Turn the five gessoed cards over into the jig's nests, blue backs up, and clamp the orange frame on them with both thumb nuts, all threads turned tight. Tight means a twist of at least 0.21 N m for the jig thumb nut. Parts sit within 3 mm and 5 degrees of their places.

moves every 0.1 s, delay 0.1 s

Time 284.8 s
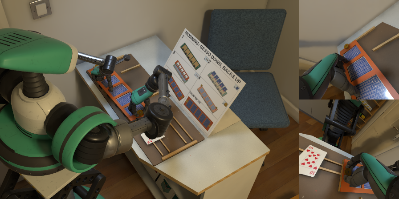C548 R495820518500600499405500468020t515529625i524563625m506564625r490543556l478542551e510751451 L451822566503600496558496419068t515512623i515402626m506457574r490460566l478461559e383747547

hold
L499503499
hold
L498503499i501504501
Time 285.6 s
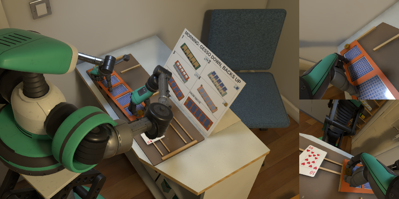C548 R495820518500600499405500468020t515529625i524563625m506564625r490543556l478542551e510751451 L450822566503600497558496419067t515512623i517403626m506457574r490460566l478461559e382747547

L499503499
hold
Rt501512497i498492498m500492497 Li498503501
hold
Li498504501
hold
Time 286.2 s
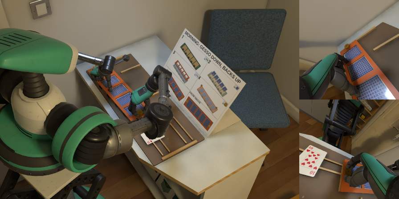C548 R495820518500600499405500468020t514529624i523564626m506564625r490543556l478542551e510751451 L450822566503600497558496419067t515512623i516403626m506457574r490460566l478461559e382747547

Li499503500
Li499502500
hold
Li499502500
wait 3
Li500503501
hold
Li500504501
hold
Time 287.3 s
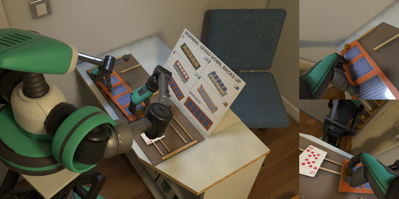C548 R495820518500600499405500468020t514529624i523564626m506564625r490543556l478542551e510751451 L450822566503600497558496419067t515512623i515402626m506457574r490460566l478461559e382747547

hold
L499503499
L498503499
hold
L498503499
L497503498i500502500
hold
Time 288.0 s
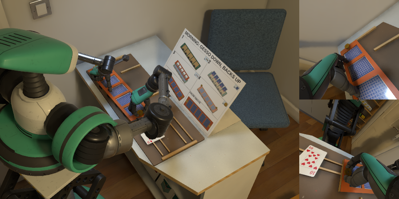C548 R495820518500600499405500468020t514529624i523564626m506564625r490543556l478542551e510751451 L450822566503600497558496419067t515512623i515403626m506457574r490460566l478461559e382747547

hold
Li499503501
hold
hold
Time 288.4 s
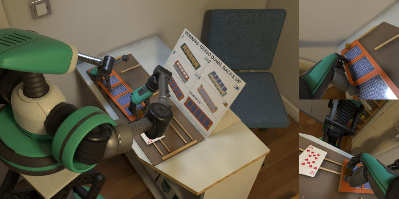C548 R495820518500600499405500468020t514529624i523564626m506564625r490543556l478542551e510751451 L449822565503600497558496419067t515512623i516403626m506457574r490460566l478461559e381747547

hold
Li498503500
Li498502500
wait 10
Li498501500
hold
L499502499
L500501499
L500499500
L501496500i499502500
L503492499499500500500
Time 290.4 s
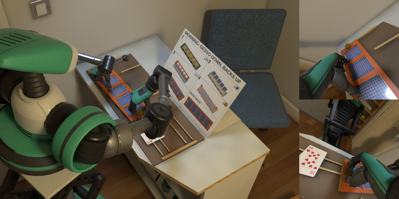C548 R495820518500600499405500468020t514529624i523564626m506564625r490543556l478542551e510751451 L450822565503600496558495419067t515512623i515403626m506457574r490460566l478461559e381747547

L507488497i500501500
L510489495499500500500i500495499e508495501
L512492493i501491498e511496501
L511496493i501492498
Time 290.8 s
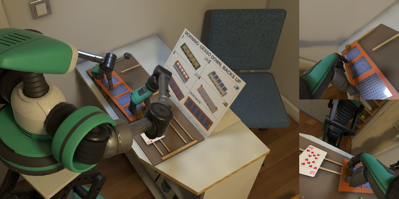C548 R495820518500600499405500468020t514529624i523564626m506564625r490543556l478542551e510751451 L452818564503600495558494419068t515512623i514401625m506457574r490460566l478461559e383746547

L509498494499500500500
L506499496i500498500
hold
L501500499
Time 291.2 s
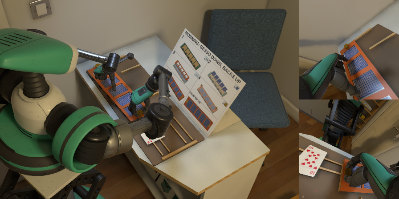C548 R495820518500600499405500468020t514529624i523564626m506564625r490543556l478542551e511751451 L456817562503600494558493419071t515512623i515394624m506457574r490460566l478461559e386746547

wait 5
Lt506506498i504495498m500502500r500501501l501500501
Lt505513495i503497499m500499503r499500503l501499503
Lt504512495i503496499m500499503r499500503l499500503
Lt504509496i504494498m500499503r499500503l499500503
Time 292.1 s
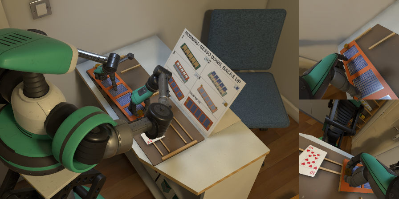C548 R495820518500600499405500468020t514529624i523564626m506564625r490543556l478542551e511751451 L456817562503600494558493419078t519518621i518391623m506458575r490460567l479461560e386746547

Lt505505497i504496499m499499503r499500503l499500503
Lt505505497i503498499m499499503r499499503
Lt505505497i502498499m500499503r499499503l500500503
Lt503504497i501497498m500499503r500499503l500499503
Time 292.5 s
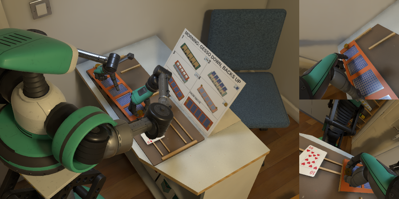C548 R495820518500600499405500468020t514529624i523564626m506564625r490543556l478542551e511751451 L456817562503600494558493419091t525528616i522387621m505456579r489460571l477461564e386746547

Rt503512497i499491497 Lt504503497i500496498m500499503r500499503l500499503
Lt504503498i500495498m500498503r500499503l500499503
Lt502501500i501494497m500498503r500499503l500499503
Lt502500500i501498499m500498503r500499503l500499503
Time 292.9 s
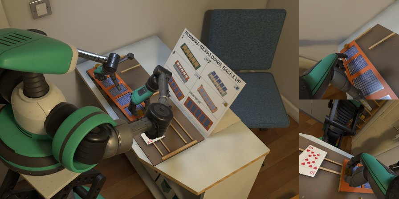C548 R495820518500600499405500468020t515529625i524563625m506564625r490543556l478542551e511751451 L456817562503600494558493419096t530532613i523382618m505454583r488459575l477460568e386746547

Lt503503497i500498498m500498503r500499503l500499503
Lt507501498i500497498m500498503
Lt529475503i501493495m500495515r500498508l500499502
Lt550433493i502483487m500464536r500483529l500497513
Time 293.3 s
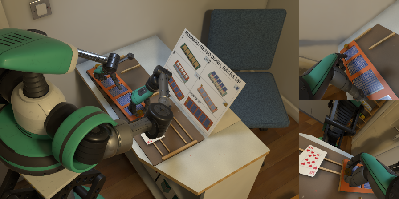C548 R495820518500600499405500468020t515529625i524563625m506564625r490543556l478542551e511751451 L456817562503600494558493419096t535531613i523380618m505452587r488458579l477459572e386746547

Lt538398471i503482485m499423529r497438538l493467531
Lt491393459i502484485m499407497r494408512l487433520
Lt470429469m499435478r495425490l484428497
Li501494493r497464482l487455482
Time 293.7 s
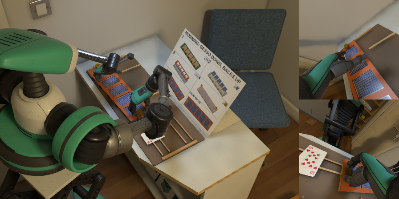C548 R495820518500600499405500468020t515529625i524563625m506564625r490543556l478542551e511751451 L456817562503600494558493419043t584428589i526363605m504375622r486396620l473423604e386746547

Lt489493497i501495494m500493493r499489491
Lt496498501i501496496m500498497r499494494l498495495
L501499501498501500500
L504499502495501499500i500497497m500499499
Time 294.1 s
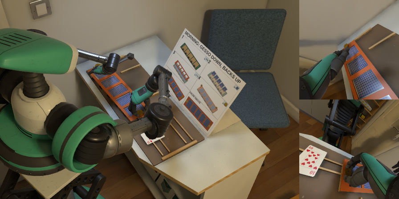C548 R495820518500600499405500468020t515529625i524563625m506564625r490543556l478542551e511751451 L456817562503600494558493419028t557397575i527359600m504348603r482358600l460378586e386746547

L506498503492501498500t499500500i500498497r500499499
L508498504489501498500t497498499i500498497
L509498504488501498500t497498499i500498498
L509499504488501498500t500499499i500499498
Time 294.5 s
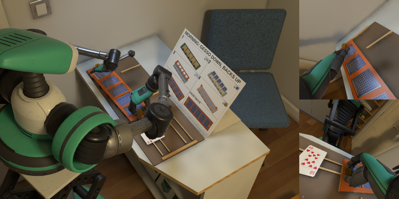C548 R495820518500600499405500468020t515529625i524563625m506564625r490543556l478542551e511751451 L458817562505599484556484419029t556397575i527358598m504347602r482355598l460377585e386745547

L509500504489501497500t501500500i500498498
L508502504490501498500i500501500
L506504502493501498500t502501500
L504505501496501499500t501501500i500501500
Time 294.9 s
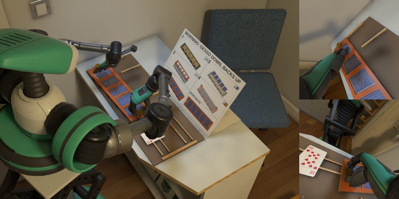C548 R495820518500600499405500468020t515529625i524563625m506564625r490543556l478542551e511751451 L461817563507595468555470422029t555396574i527356596m504347602r482355598l460377585e388745547

L502504500t501500500
L501502501499500500500t499500500i500499500
L500500500
hold
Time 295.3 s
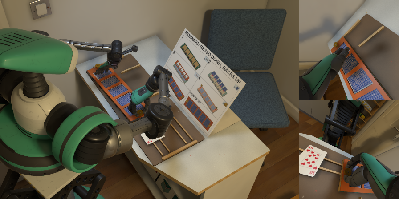C548 R495820518500600499405500468020t515529625i524563625m506564625r490543556l478542551e511751451 L462818564508593464554466423030t556396574i527356596m504347602r482355598l460377585e389746546

hold
hold
L500501498
L500502495
L500502494
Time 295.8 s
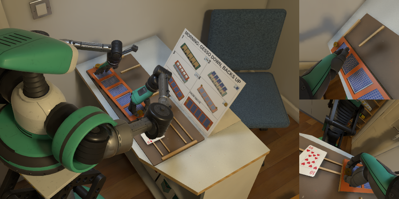C548 R495820518500600499405500468020t515529625i524563625m506564625r490543556l478542551e511751451 L462818563508593464554466423030t555396574i527356597m504347602r482355598l460377585e389746546

L500502496
L500502498
L500503499
hold
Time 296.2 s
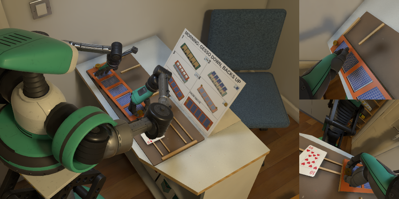C548 R495820518500600499405500468020t515529625i524563625m506564625r490543556l478542551e511751451 L462819562508593464554466423030t555396574i527356597m504347602r482355598l460377585e389747546

L500502500
hold
Lm500501501
hold
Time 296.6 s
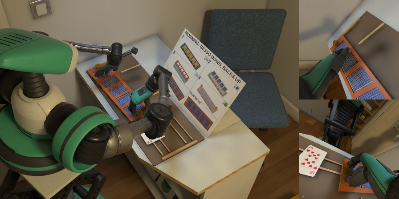C548 R495820518500600499405500468020t515529625i524563625m506564625r490543556l478542551e511751451 L462820562508593465554466423030t555396574i527356597m504346601r482355598l460377585e389747546

hold
Lm501501502
L499501499
L499501498
L498501498
L498501498m500501501
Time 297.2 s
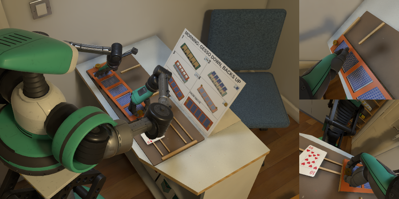C548 R495820518500600499405500468020t515529625i524563625m506564625r490543556l478542551e511751451 L462820561507593465554467423030t555396574i527356597m505346601r482355598l460377585e389747546

L498501498m499501501
L498501497
L498501498m498502502
L498501498
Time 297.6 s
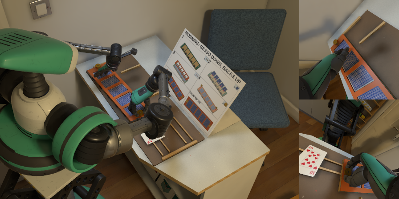C548 R495820518500600499405500468020t515529625i524563625m506564625r490543556l478542551e511751451 L461820561507593465554467422030t555396574i527356597m506345601r482355598l460377585e388747546

Lm498503503
Lm497503503
hold
Lm498503503
Lm499503504
Lm499503504
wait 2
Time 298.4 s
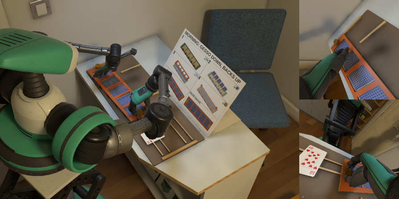C548 R495820518500600499405500468020t515529625i524563625m506564625r490543556l478542551e511751451 L461820560507593465554467422030t555396574i527356597m504346602r482355598l460377585e388747546

L500501499
L499502498
L499503498
Rt501512497 L499503498
L499503498
L498503498
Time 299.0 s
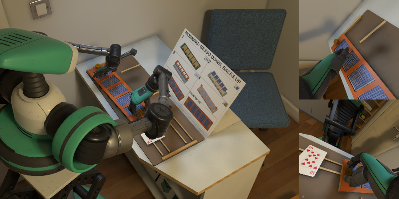C548 R495820518500600499405500468020t515529625i524563625m506564625r490543556l478542551e511751451 L461820560507594465554467422030t555396574i527356597m504346602r482355598l460377585e388747546

L497502497
L497502497
hold
L498502498
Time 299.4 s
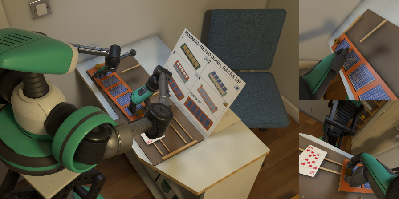C548 R495820518500600499405500468020t514529625i524563625m506564625r490543556l478542551e511751451 L460820560507594466553467422030t555396574i527356597m505346601r482355598l460377585e387747546

Lm498504505
hold
Lm497504504
Lm497503503
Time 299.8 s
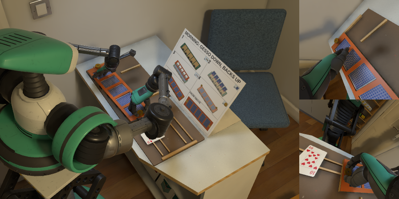C548 R495820518500600499405500468020t514529625i524563625m506564625r490543556l478542551e511751451 L460820559507594466553467422030t555396574i527356597m505346601r482355598l460377585e386748546

hold
L500501499m497505505
L500499500
L501497501m497505505
L501495501
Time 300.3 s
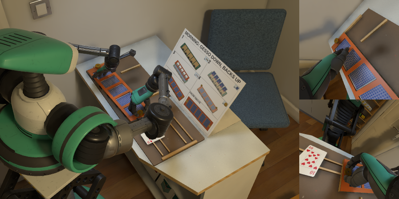C548 R495820518500600499405500468020t514529625i524563625m506564625r490543556l478542551e511751451 L459820559507594465554467422029t555396574i527356597m504347602r482355598l460377585e386747546

L503495502499499499500m499504504
L504495506500499498500
L506497511501499498500m502498498e504495501
L508498515502499497500m502496496
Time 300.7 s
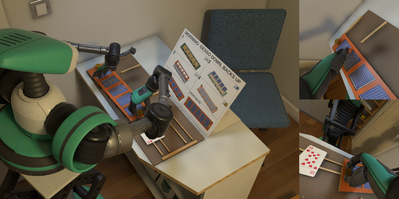C548 R495820518500600499405500468020t514529625i524563625m506564625r490543556l478542551e511751451 L460819560508593465554466423027t555396574i527356597m502351607r482355598l460377585e387747546

L510498517502499497500m502496496
L510499518502498497500
L510500517502499497500
L509501515502499498500
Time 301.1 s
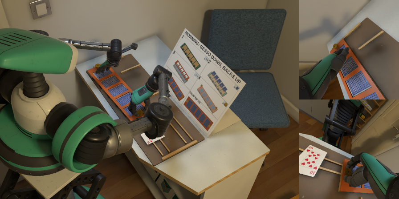C548 R495820518500600499405500468020t514529625i524563625m506564625r490543556l478542551e510751451 L464818567512594467554466423029t555396574i527356597m504347602r482355598l460377585e389746546

L507501512
L505502508501499499500
L503502504
L501501502
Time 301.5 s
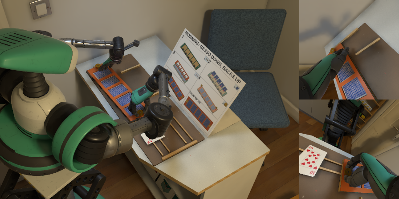C548 R495820518500600499405500468020t514529625i524563625m506564625r490543556l478542551e510751451 L467819572515594469554466423029t555396574i527356597m504347602r482355598l460377585e392746546

hold
Rt503512497
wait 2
L500499502
L501499504
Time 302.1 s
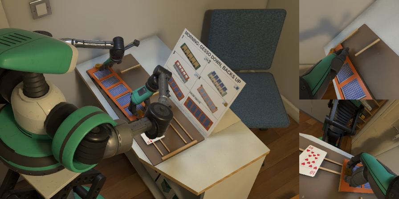C548 R495820518500600499405500468020t515529625i524563625m506564625r490543556l478542551e510751451 L467819573515594469554466423029t555396574i527356597m504347602r482355598l460377585e393746546

L501499505
L501500504
L501499502
L501499502
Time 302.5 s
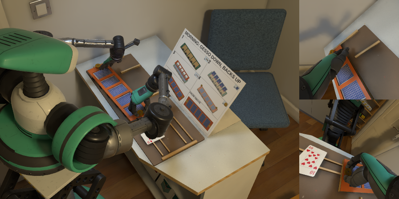C548 R495820518500600499405500468020t515529625i524563625m506564625r490543556l478542551e510751451 L467819575515594469554466423029t555396574i527356597m504347602r482355598l460377585e393746546

L501499502
hold
Lm500499499
hold
Lm501498498
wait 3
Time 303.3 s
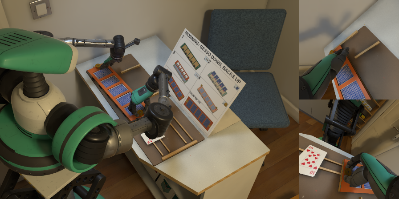C548 R495820518500600499405500468020t515529625i524563625m506564625r490543556l478542551e510751451 L468819575515594469554466423029t555396574i527356597m504347603r482355598l460377585e394746545

L500499497
L499499494m501498497
L497498491
L495498488m499500500
L493498485m499501501
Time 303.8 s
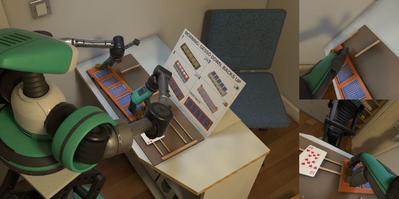C548 R495820518500600499405500468020t515529625i524563625m506564625r490543556l478542551e510751451 L467818573515594469554466423030t555396574i527356597m505346600r482355598l460377585e392746546

L491499483
L490500481m500501501e486498503
L489500481
L490501482
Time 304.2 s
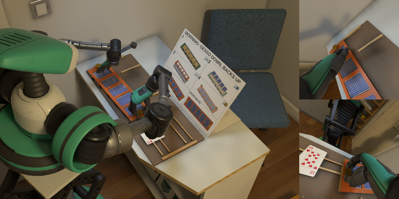C548 R495820518500600499405500468020t515529625i524563625m506564625r490543556l478542551e510751451 L464818567515594469554466423030t555396574i527356597m504347602r482355598l460377585e387746547

L491501485
L492502488
L494503491
L496504495
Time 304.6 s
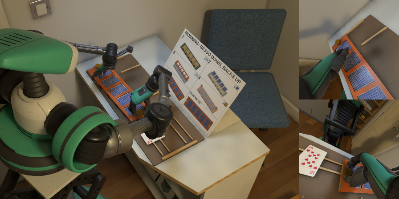C548 R495820518500600499405500468020t515529625i524563625m506564625r490543556l478542551e511751451 L460818561515594469554466423030t555396574i527356597m504347602r482355598l460377585e383746547

L499503498
L499502498m500500501
L499502498
L498502498m500501501
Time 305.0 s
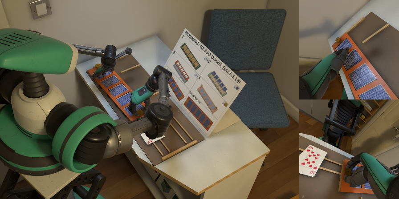C548 R495820518500600499405500468020t515529625i524563625m506564625r490543556l478542551e511751451 L459820559515594469554466423030t555396574i527356597m504347601r482355598l460377585e382747547

L497502497
L496502496
L496501496
L496501496m498502502
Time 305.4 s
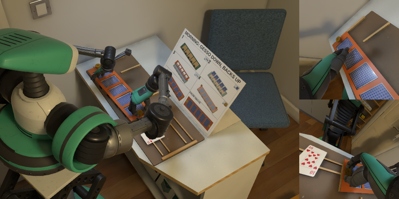C548 R495820518500600499405500468020t515529625i524563625m506564625r490543556l478542551e511751451 L458820558515594470554467423030t555396574i527356597m506345600r482355598l460377585e381747547

L497501496
Lm496502503
Lm495502503
Lm494503504
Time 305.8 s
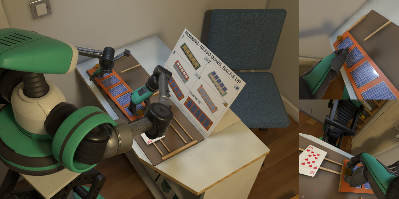C548 R495820518500600499405500468020t515529625i524563625m506564625r490543556l478542551e511751451 L457820557515594470553467422030t555396574i527356597m508345600r482355598l460377585e380747547

Lm493503504
Lm493504504
L500500500m493504504
L502499502m492504504
L503498503
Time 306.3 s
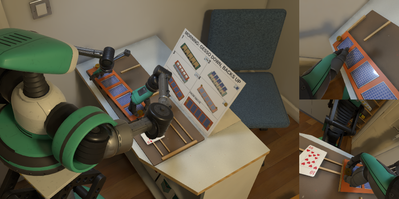C548 R495820518500600499405500468020t515529625i524563625m506564625r490543556l478542551e511751451 L457820557515594470553467422030t555396574i527356597m506346601r482355598l460377585e380747547

L503496503
L503492503
L503487503
L503483503
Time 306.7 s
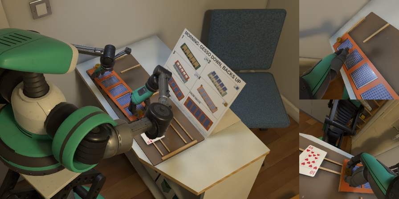C548 R495820518500600499405500468020t515529625i524563625m506564625r490543556l478542551e511751451 L458818559515594469554466423029t555396574i527356597m500349604r482355598l460377585e381747547

L503481503500500500500m504498498
L503483502m505498498
L502486502m504498498
L501490501
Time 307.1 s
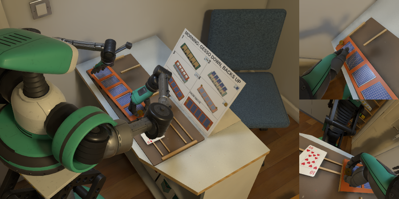C548 R495820518500600499405500468020t515529625i524563625m506564625r490543556l478542551e511751451 L459811560515594469554466423029t555396574i527356597m503347603r482355598l460377585e381744548

hold
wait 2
Lt501500500
Lt511508504i500505505m501502502r500501502
Lt523532520i499515514m501513511r501521516l501508507
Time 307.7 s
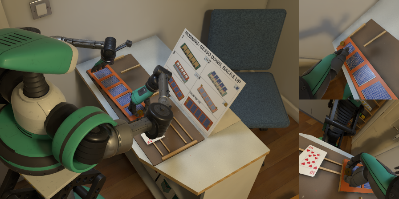C548 R495820518500600499405500468020t515529625i524563625m506564625r490543556l478542551e511751451 L459809560515594469554466423030t555396574i527356597m504347602r482355598l460377585e381744548

Lt513562538i498528522m502527518r504573519l506543519
Lt479584544i498529519m502539518r507598483l515575500
Lt441584529i498518511m501529512r506573453l517569467
Lt447553510i499511505m500518504r503528456l505538461
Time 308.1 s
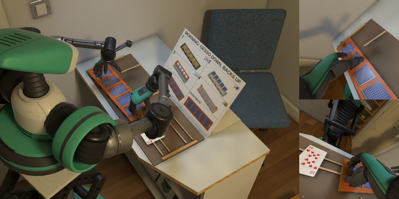C548 R495820518500600499405500468020t515529625i524563625m506564625r490543556l478542551e511751451 L459809560515594469554466423053t576442604i525378616m506368618r485410620l466407603e381744548

Lt469527498m500507501l506507475
Lr501501493l504500493
Lt494504499r500500495l502499496
Lt497502499
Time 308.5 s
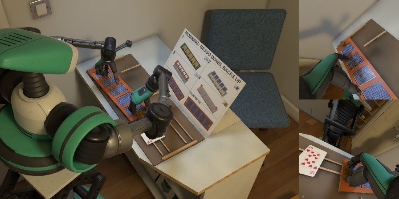C548 R495820518500600499405500468020t515529625i524563625m506564625r490543556l478542551e511751451 L459809560515594469554466423096t518511623i524394624m506393625r490460570l478462562e381744548

hold
Lt500498501i500502501m500501500l500500499
L500499500500502500500t500489502i500511502m500507500
L500499501501506499500t500483501i500516501m500512500
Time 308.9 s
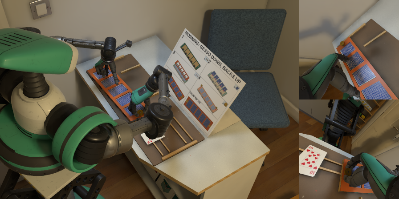C548 R495820518500600499405500468020t515529625i524563625m506564625r490543556l478542551e511751451 L459809560515594469554466423096t515511623i524395625m506394625r490460566l479461560e381744548

L500498502502511499500t500486501m500512500e494493502
L499497504503516498500t500490500i500510500m500512500
L496496508504522498500t500489500i500511500m500512500
L492497513505527497500t500488500i500512500m500512500
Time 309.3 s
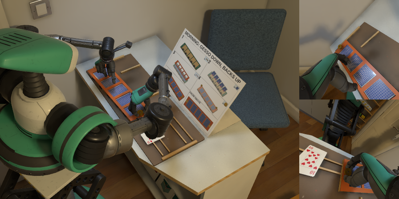C548 R495820518500600499405500468020t515529625i524563625m506564625r490543556l478542551e510751451 L459809561512594469542467416070t515495625i524411625m506408625r490460566l479461560e379742549

L490498517506530497500t500490500i500511500m500512500
L489499520506532496500t500492500i500505500m500511500
L488500523506533496500t500498500i500504500m500505500
L486500525506533496500t500497500m500504500
